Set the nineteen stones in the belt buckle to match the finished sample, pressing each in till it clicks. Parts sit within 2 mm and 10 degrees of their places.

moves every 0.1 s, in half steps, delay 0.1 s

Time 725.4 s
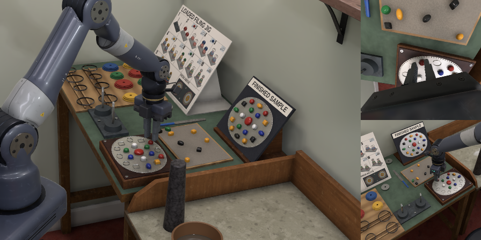C529 R492734651500600500579500439020e449621604

R515506582500518500503
R516514587500518500500
R514520580500518500500
R512528565503518501500
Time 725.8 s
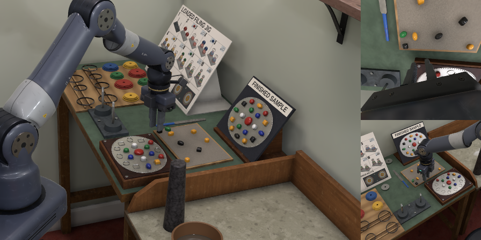C529 R495735667500600499570499429023e451630614

R510534550503518501500
R506528529502512499500
R501522513500508500500
R500512504
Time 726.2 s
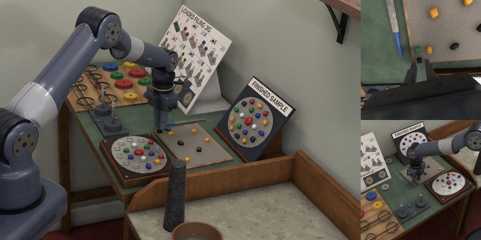C529 R498741679500600500561500421023e454640621

hold
hold
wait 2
R501500497
R500496496
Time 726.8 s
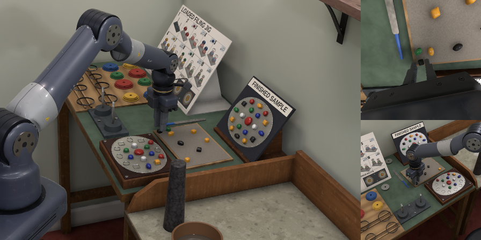C529 R498742680500600500560500420023e454641622

hold
R499498498
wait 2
R499502498
R499510498
